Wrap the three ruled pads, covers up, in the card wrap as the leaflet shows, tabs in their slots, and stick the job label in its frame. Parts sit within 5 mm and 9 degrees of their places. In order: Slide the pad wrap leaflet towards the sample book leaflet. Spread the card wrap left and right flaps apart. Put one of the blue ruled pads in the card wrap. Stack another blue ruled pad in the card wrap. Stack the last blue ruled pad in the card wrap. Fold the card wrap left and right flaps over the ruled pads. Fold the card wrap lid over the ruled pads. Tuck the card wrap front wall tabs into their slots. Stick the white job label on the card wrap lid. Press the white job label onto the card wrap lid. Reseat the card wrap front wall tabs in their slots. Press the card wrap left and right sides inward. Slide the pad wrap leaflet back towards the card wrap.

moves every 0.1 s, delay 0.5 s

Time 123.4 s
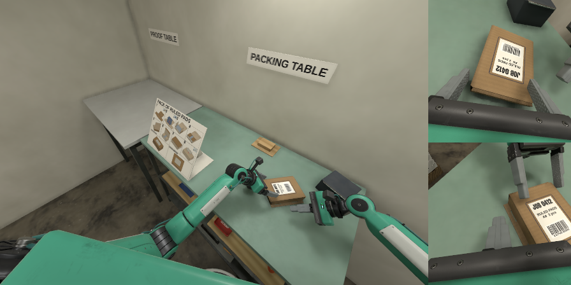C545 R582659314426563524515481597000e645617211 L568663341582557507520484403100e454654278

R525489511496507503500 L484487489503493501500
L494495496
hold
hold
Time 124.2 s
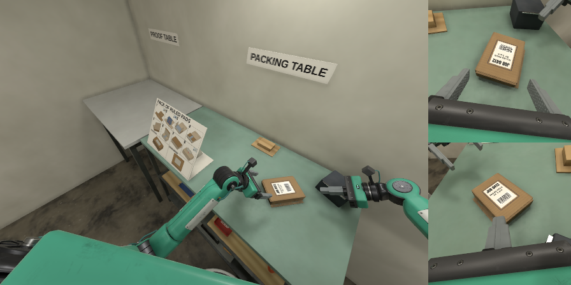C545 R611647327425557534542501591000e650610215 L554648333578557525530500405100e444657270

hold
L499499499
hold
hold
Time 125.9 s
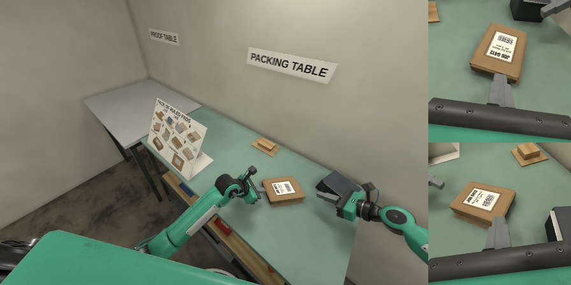C545 R610653326449552569580500560000e650605198 L556658331579557524530500405000e443659266

hold
L499499499
R499501501 L500501499
R497510507500505499500e489520503 L502507499501499501500
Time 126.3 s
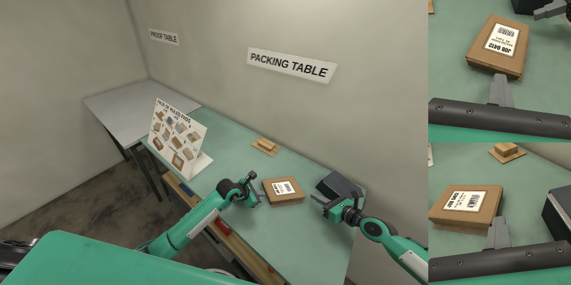C545 R609662329463549579591501542000e649608198 L557664331579557524530499405000e442659264

R495518514500510499500e472545500 L505513499
R495517515500508499500e467548501 L506513499
R494512513e473536505 L506509499
R493506509e481524505 L506504500
R493502505e485518503 L506501501
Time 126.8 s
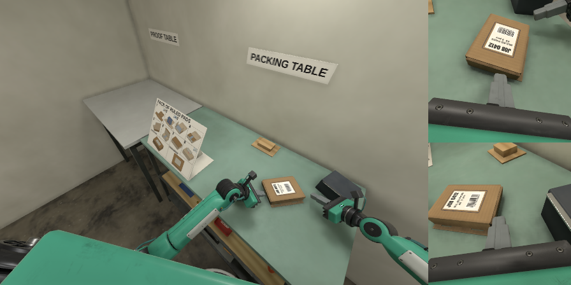C545 R610662329463549579591501542000e649608199 L557664331579557524530500405000e442659264

R493500501e487513500 L505499500
R493499499e489511499 L504499500
Re491509499
R497499499e492507499 L500499499
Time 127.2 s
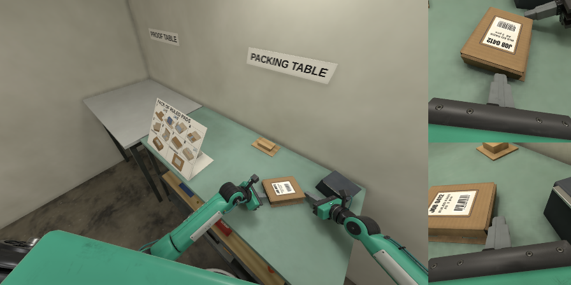C545 R608669336471549582594500533000e637625200 L560670331578557525531501405000e444659263

R501497498e498501499 L496497499
R505493495500499500500 L492494498
R508482486500496500500 L487485499
R508473478500493500500 L485478499
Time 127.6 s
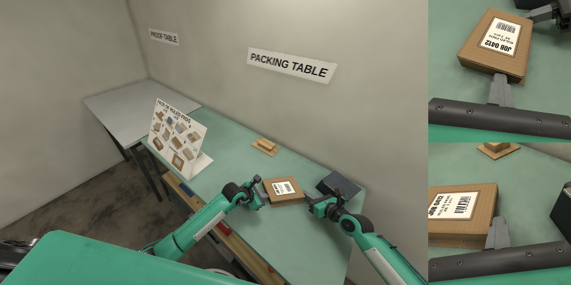C545 R606670337472549582594499533000e632631200 L562670331578557526531501405000e446659263

R504480483501495500500 L490483499
R500492493501498500500
hold
R499499501
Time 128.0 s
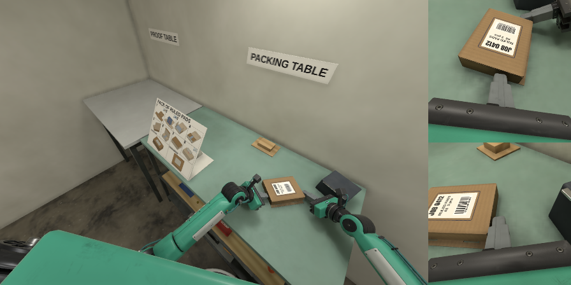C545 R607669336471549582594499533000e631632198 L561669331578557525531501405000e445659263

hold
hold
R484484496500500500540 L486480497500500500540e496500499
R468470494500500500540e487513495 L472462495500500500540
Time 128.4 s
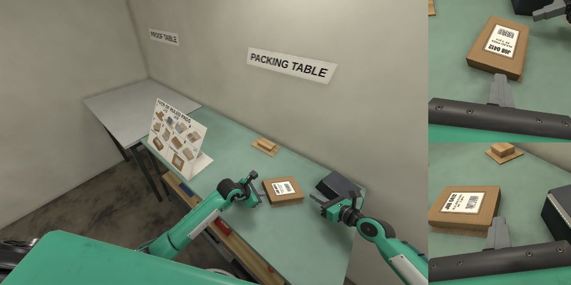C545 R609662330466549580592499539000e639622194 L557663331578557526531501405000e443659264

R460464494500500500540e469533495 L465456493500500500540
R459466495500500500528e455546501 L463459490500500500540
R459469500e448549511 L461464487500500500534
R458473505499499501500e444547524 L459470483
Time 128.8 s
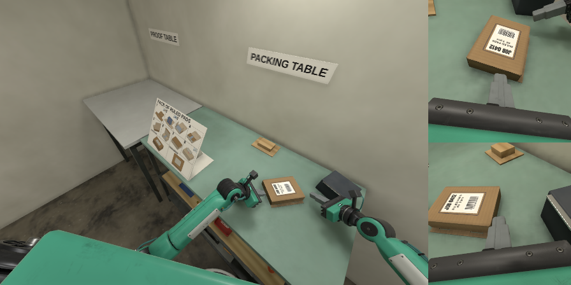C545 R609662330466549580592499540000e639622194 L557663331578557525531501405000e443659264

R455478510497496504500e444542537 L457475480
R453482514495494506500e444536546 L454480479
R452486518495494506500e440530551 L451484482499501500500
R452489521495494506500e436524552 L448487486499502500500
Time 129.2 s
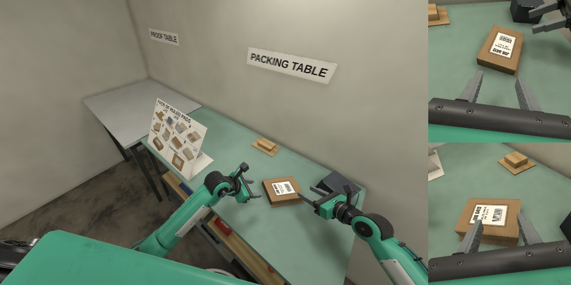C545 R594648328466549580592499540060e627634193 L544646328578557526531501405066e436659265

R453491522495494506500e434516552 L446491491500505499500
R453490521495494505500e441508548 L446494494500507499500
R454490521495494505500e446501545 L446495497500507500500
R455490521495494506500e454496541 L446497499499507500500
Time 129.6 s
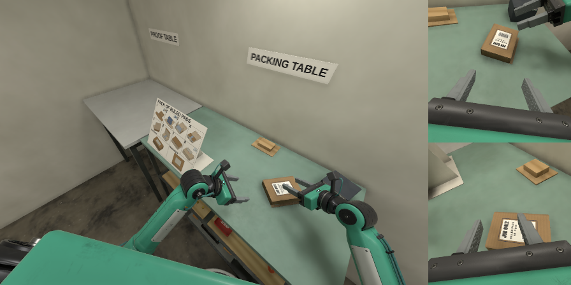C545 R576638332460550577590506544060e602652207 L526635320578558526531501405080e423658261

R455490521495494506500e453492538 L447498500499508500500
R455490521495495506500e460490534 L447498501500508500500
R455490521495495506500e475489531 L447498501500507500500e462471480
R456490521496494505500e497490529 L452497500500506500500e472476480
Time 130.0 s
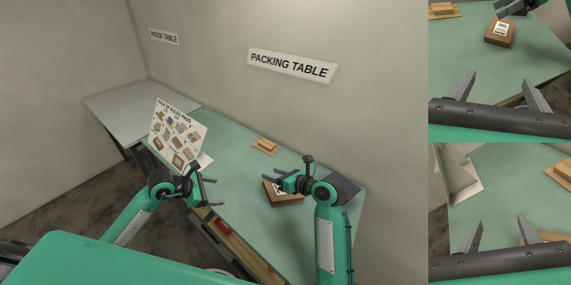C545 R556634342449552569585517551060e575660228 L503631316579557520525500403080e400652256

R457489521496494506500e507490529 L471498500500504500500
R458490520495494506500e506489530
R458490521495495506500e503487530
R457489521496495506500e498485530
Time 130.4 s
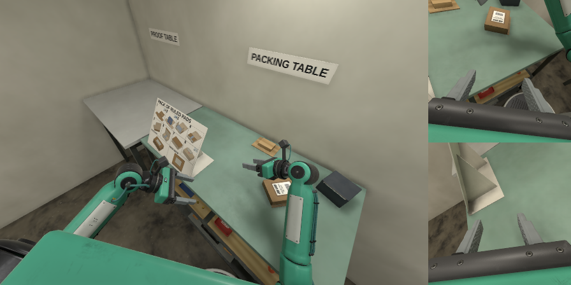C545 R536630351438551560578528556060e556657244 L480631316581558511514500401080e377638249

R456489520496494506500e496483530 L500499498
R459490518496495506500e496483528
R476493511497497504500
R494497503
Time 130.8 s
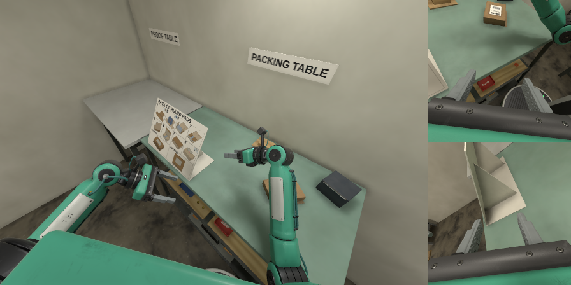C545 R516626361429550550570538561060e556652257 L466630317582557506508499400080e370631244

hold
hold
hold
hold
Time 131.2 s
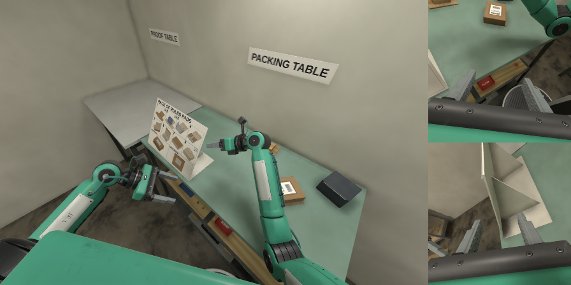C545 R497622370421547540561548563060e554645270 L466630317582557506508499400080e370631243

L501500499
R502499498 L502500499
hold
R502499499
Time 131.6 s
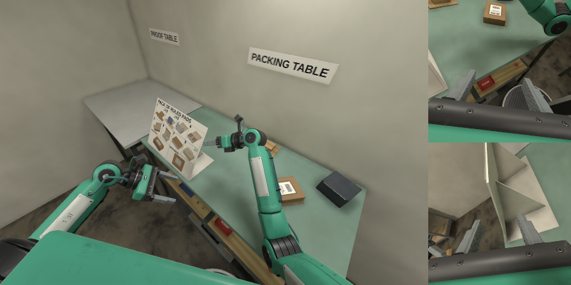C545 R495621371420547539560550563060e554644272 L467630317582557506508499400080e370631244

hold
hold
R501500498
Re501497498 L501495499e500496502
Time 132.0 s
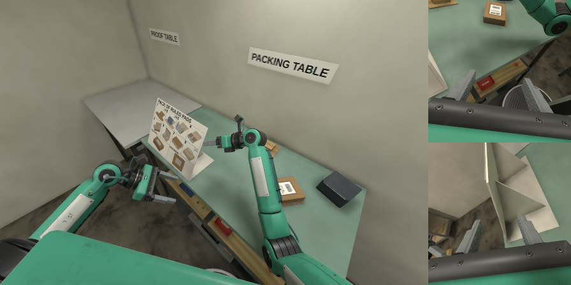C545 R495621371420547539560550563060e554644271 L467630317582557506508499400080e370631244

Re501493496 L501490499e500491502
Re500490495 L501486499e500486501
Re500488494 L501484498e500484500
Re500487493 L500482498e500483500
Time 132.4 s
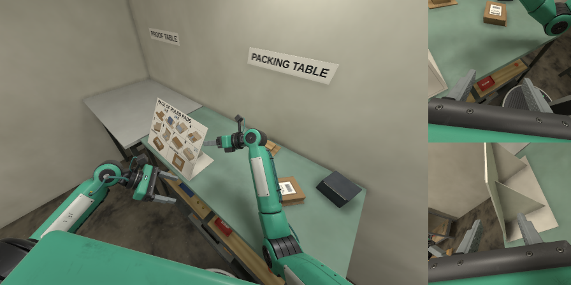C545 R495622372420547539560550563060e554644271 L467630317582557506508499400080e370631244

Re501486493 L500482499e500482501
Re501486494 L501482499e500483501
Re500487495 L501484499e501485501
R501499498e500490496 L501487499e501488501
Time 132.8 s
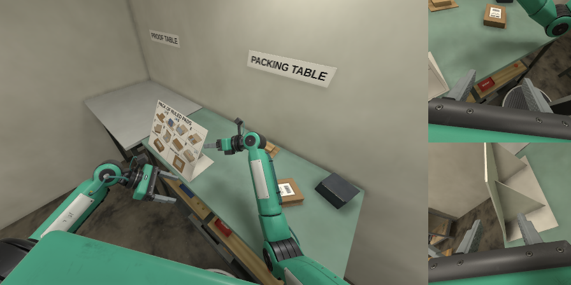C545 R495626371420546539560550563060e554646270 L467630317582557506508499400080e370632244

Re500493498 L501491499e500492501
hold
hold
hold
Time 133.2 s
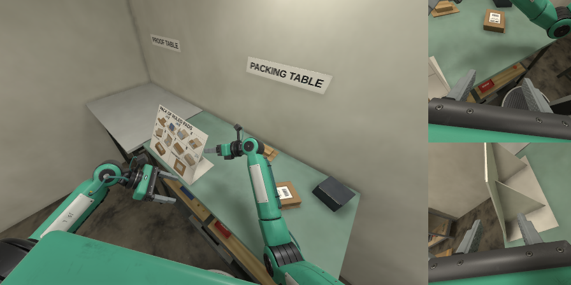C545 R495633371420546539560550563060e554647267 L467630317582557506508499400080e370631244

hold
R487505504501500500500e501497505
R474511510e500494510
R469514512e498493512
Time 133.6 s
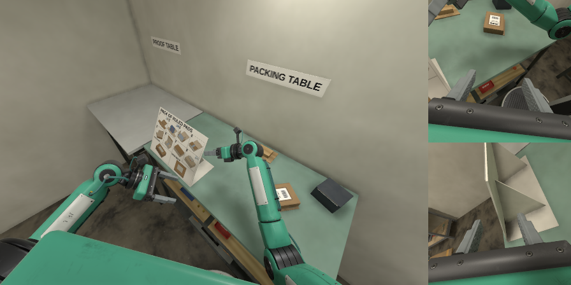C545 R495637371420546539560550563060e554648265 L467630317582557506508499400080e370631244

R470514511500501500500e496493512
R476512509e498493511
R483508506e497494508
R492503502
hold
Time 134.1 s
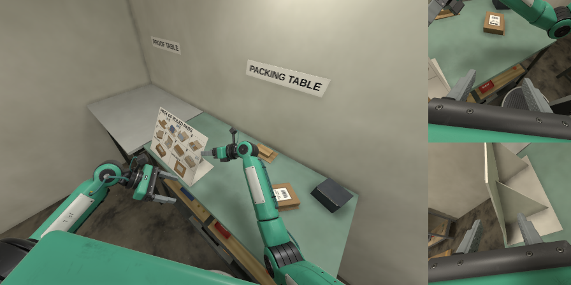C545 R489639374420546539560549563060e554647267 L467630317582557506508499400080e370631244

L501499498
hold
R501499499501500500460
R500499499501500500460
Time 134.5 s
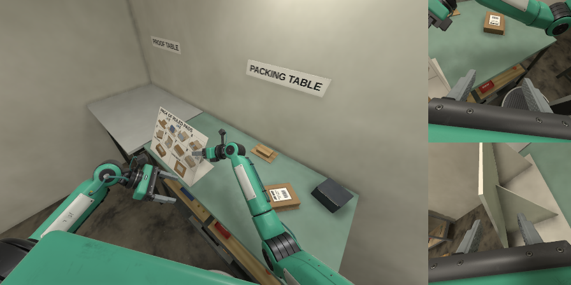C545 R479645378421547539560549563060e554644271 L467630317582557506508499400080e370631244

R500499499500500500460
R501498499500500500472
hold
hold
hold
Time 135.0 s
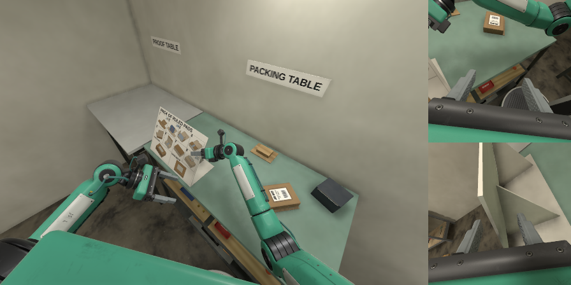C545 R478645379421546540560549563050e553644272 L467630317582557506508499400080e370631244

hold
hold
hold
R501499498
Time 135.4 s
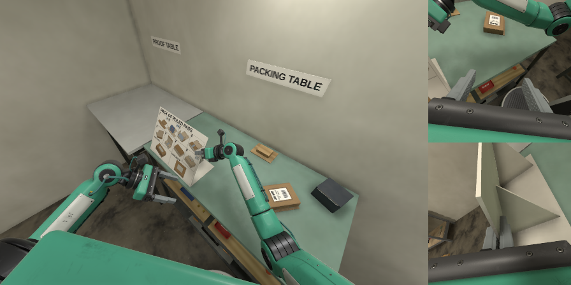C545 R478645379421546539560549563003e553644272 L467630317582557506508499400080e370631244

R503499497
R505499495
R508498491500500500500
R512498487
R517498482
R522499477
R526499471e509514474
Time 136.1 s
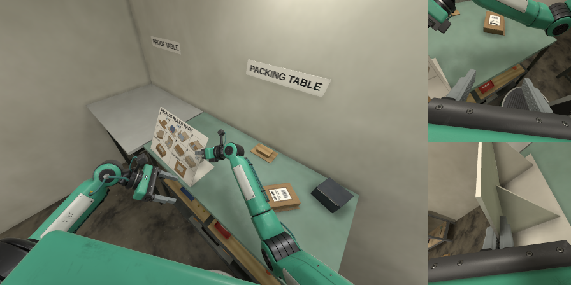C545 R479645378421546540560549563003e553644271 L467630317582557506508499400080e370631244

R530498467e504515468
R531498462e499515463
R533499460e499515461
R533499459e496513460
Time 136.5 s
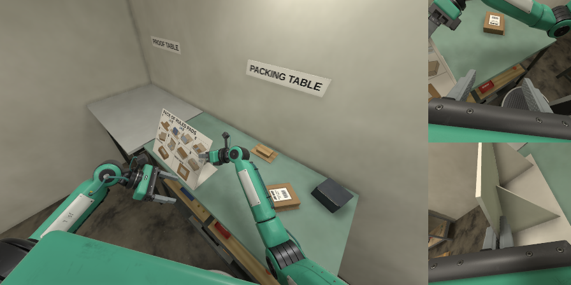C545 R484645372421546539560549563003e556647267 L467630317582557506508499400080e370631244

R534499458e496511460
R534499458e505509461
R534499459
R534499459
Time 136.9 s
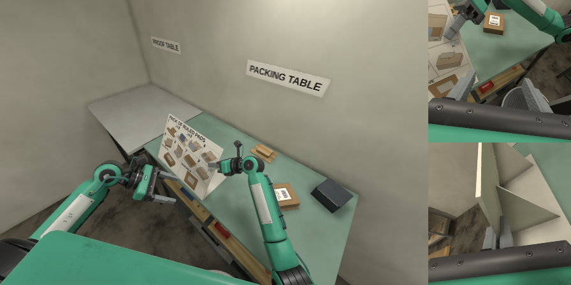C545 R497645357421547539560549563003e559654253 L467630317582557506508499400080e370631244

R535499460
R537499461
R537498462
R538499462
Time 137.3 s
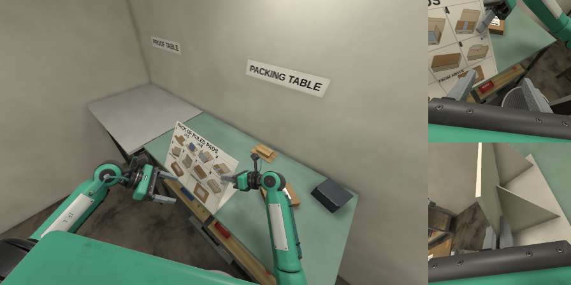C545 R512645340421547539560549563003e559659235 L467630317582557506508499400080e370631244

R538499463
R537499465
R536498466
R533499468
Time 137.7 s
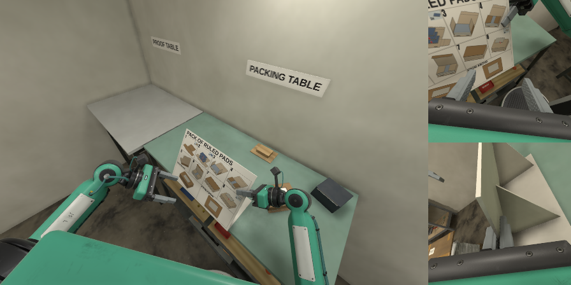C545 R527645323421547539560549563003e568661219 L467630317582557506508499400080e370631244

R530499471
R527499474
R525499476
R521499480
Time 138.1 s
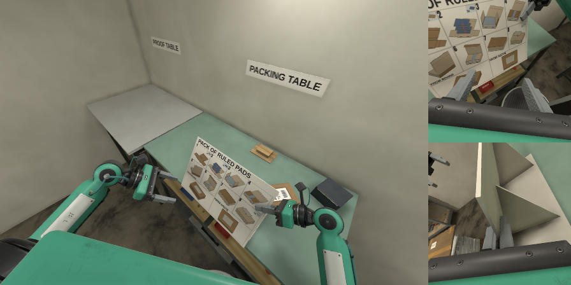C545 R541645309421547539560549563003e577659203 L467630317582557506508499400080e370631244

R516499484
R512499489e499497490
R508499491e498498493
R505498494
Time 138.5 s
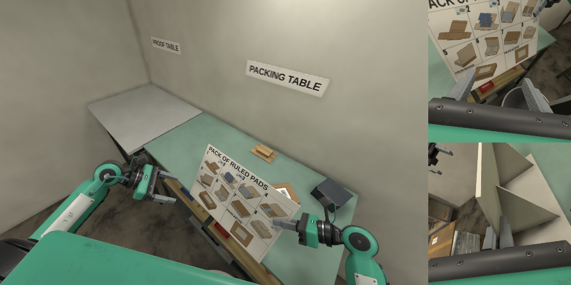C545 R555645296421547539560549563003e583655190 L467630317582557506508499400080e370631244

R503498496
R502499498
hold
hold
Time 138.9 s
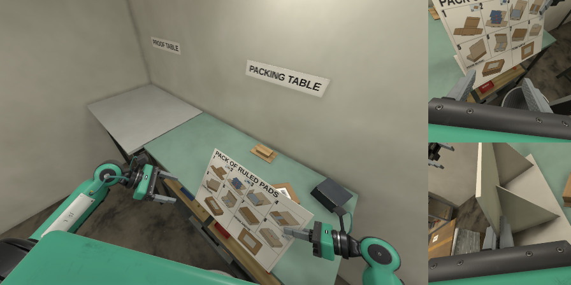C545 R562646290421547539560549563003e586653183 L467630317582557506508499400080e370631245

hold
R500499499501500501540
R500499499501500501540
R500499498501500500540
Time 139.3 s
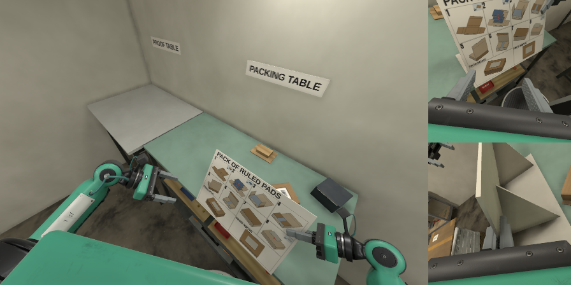C545 R563645289421547539560549563003e586652182 L467630317582557506508499400080e370631244

R500499498500500500535
hold
hold
hold
R500500499
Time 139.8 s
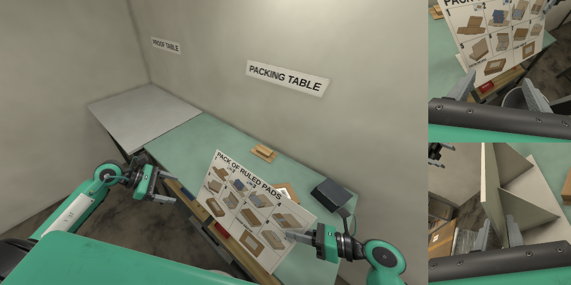C545 R563645289420546539560549563035e586652182 L467630317582557506508499400080e370631245

hold
hold
hold
hold
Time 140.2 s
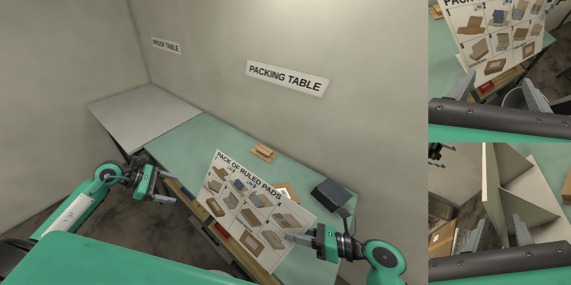C545 R563645289420546539560549563044e586652182 L467630317582557506508499400080e370631245

R505496497
R514491492
R524486487
R533481483
R538478484501502500500e518491493
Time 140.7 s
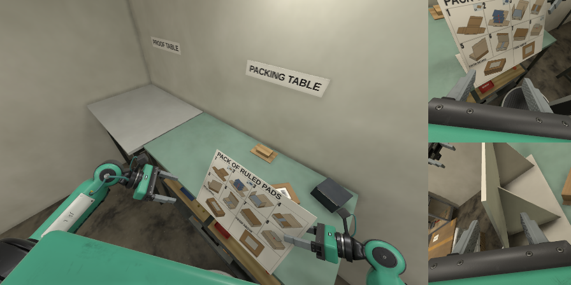C545 R563645289420546539560549563070e586652182 L467630317582557506508499400080e370631245

R538478489503504499500e514493496
R534479498505506497500e510497500
R531481509508510495500
R522486511507510495500
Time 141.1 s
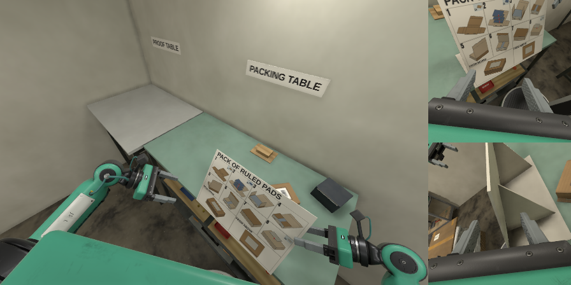C545 R570641285421546539560549563070e590650180 L467630317582557506508499400080e370631244

R510493506
R502498501
R500500499501500500500
hold
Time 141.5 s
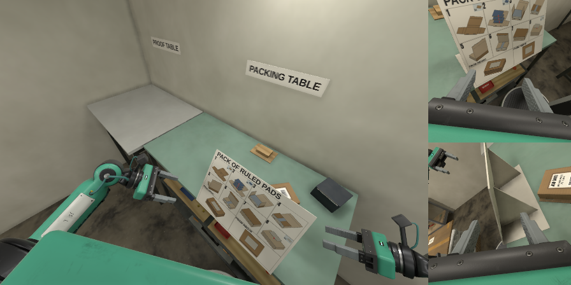C545 R584633282424546545564545562070e596647178 L467630318582557506508499400080e370631245

hold
hold
hold
hold
